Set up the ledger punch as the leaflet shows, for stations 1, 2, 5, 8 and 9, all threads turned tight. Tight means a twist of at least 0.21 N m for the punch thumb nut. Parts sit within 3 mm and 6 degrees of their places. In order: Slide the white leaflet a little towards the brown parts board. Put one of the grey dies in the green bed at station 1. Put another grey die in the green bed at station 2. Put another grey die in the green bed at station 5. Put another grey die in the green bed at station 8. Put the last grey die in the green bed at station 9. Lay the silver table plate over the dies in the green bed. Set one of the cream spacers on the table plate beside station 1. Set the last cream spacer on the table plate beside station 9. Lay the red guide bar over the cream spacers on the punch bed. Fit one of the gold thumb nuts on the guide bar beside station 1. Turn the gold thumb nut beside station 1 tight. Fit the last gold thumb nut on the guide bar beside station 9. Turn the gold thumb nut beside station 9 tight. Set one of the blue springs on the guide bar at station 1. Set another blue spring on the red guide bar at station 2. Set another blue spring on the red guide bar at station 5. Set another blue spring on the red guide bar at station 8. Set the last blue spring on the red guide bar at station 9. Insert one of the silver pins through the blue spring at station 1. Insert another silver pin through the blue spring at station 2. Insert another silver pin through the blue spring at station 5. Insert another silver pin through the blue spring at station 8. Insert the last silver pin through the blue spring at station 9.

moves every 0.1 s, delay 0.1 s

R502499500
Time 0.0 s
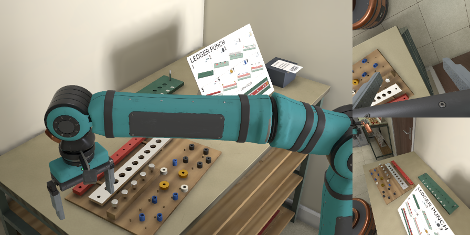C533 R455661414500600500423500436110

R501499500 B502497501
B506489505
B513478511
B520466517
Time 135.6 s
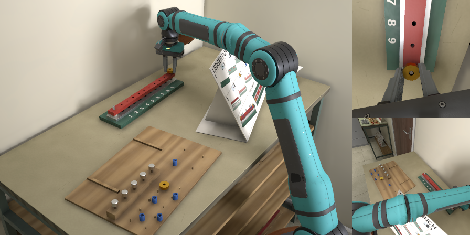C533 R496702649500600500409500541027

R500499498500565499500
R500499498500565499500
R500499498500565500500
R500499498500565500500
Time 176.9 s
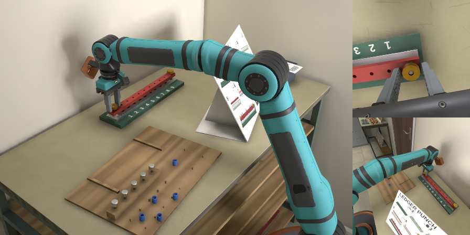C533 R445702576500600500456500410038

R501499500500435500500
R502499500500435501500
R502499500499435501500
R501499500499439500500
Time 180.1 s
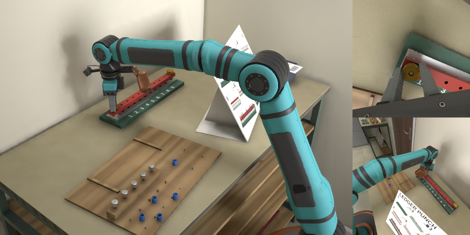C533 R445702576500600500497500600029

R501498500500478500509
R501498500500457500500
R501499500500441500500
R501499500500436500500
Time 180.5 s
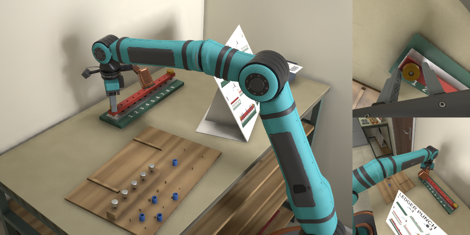C533 R445702576500600500467500594038

R502499500500435500500
R502499500500435500500
R501498500500435500500
R501498500500435501500
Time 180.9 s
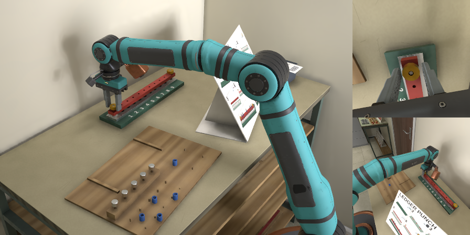C533 R445702576500600500410500544038

R501498500500435501500
R501499500500435501500
R501499500501436501500
R501499500500436501500
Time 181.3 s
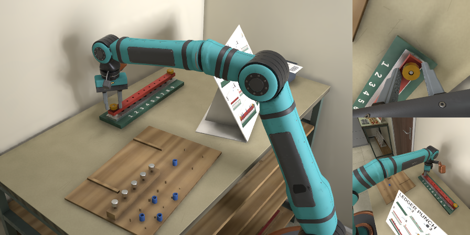C533 R445702576500600500406500467038

R502498499500435501500
R502498499500435500500
R501499500500435500500
R501499500500435500500
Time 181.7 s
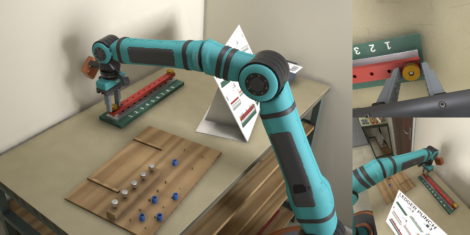C533 R445702576500600500456500410038

R501499500500435500500
R501498500500435501500
R501498500499435501500
R501499500499439500500
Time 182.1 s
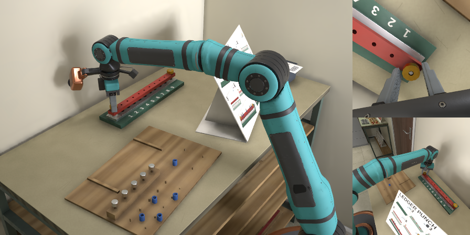C533 R445702576500600501533500406038

R501499500499457500500
R501499500500482500462
R501498500500516500500
R501498500500543500500
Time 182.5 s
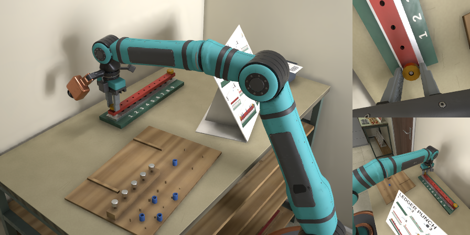C533 R445702576500600500572500430030

R501498500500560500500
R501498500500565500500
R501498500500565500500
R501498500500565500500
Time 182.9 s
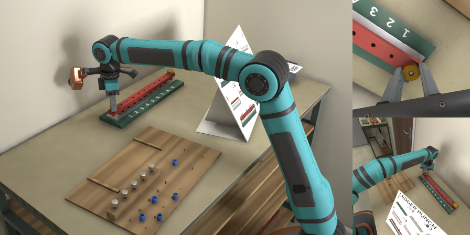C533 R445702576500600500511500401029

R501498500500565500500
R501498500500565500500
R501498500500565500500
R501498500500565500500
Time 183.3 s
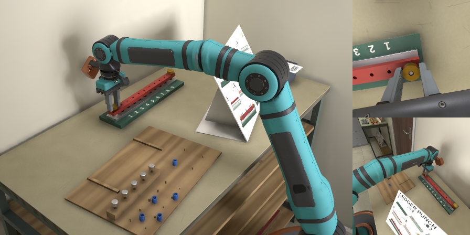C533 R445702576500600500438500422029

R501498500500565500500
R501498500500565500500
R501498500500565500500
R501498500500565500500
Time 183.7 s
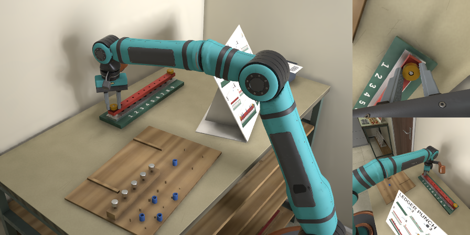C533 R445702576500600500401500489029

R501498500500564500500
R501498500500564500500
R501498500500565500500
R501498500500565500500
